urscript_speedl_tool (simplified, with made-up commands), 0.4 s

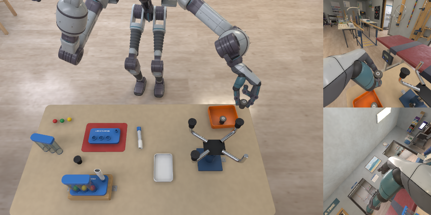R -353 423 774, 54 -17 -83, -83 -27 -48, 119, tips 21 -14 152, 30 130 154, 6 130 155. L 347 806 583, -13 82 -55, -97 1 24, 8, tips 21 -39 153, 24 -79 155, 9 -56 79. Base. Camera 1019, -1 82 57, 100 1 0

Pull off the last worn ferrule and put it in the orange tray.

right: speedl(in_tool([0.000, 0.000, 0.000, 0.00, 0.00, 0.00]), a=5)
right: rq_move(0)
right: set_thumb([0.000, 0.000, 0.000])
right: set_index([0.000, 0.000, 0.000])
right: set_middle([0.000, 0.000, 0.000])
left: speedl(in_tool([-0.204, 0.089, 0.117, 0.02, 0.00, -0.01]), a=5)
left: rq_move(255)
left: set_thumb([0.002, -0.002, -0.002])
left: set_index([0.000, 0.000, 0.000])
left: set_middle([0.000, 0.000, -0.002])
set_base([0.000, 0.000, 0.000])
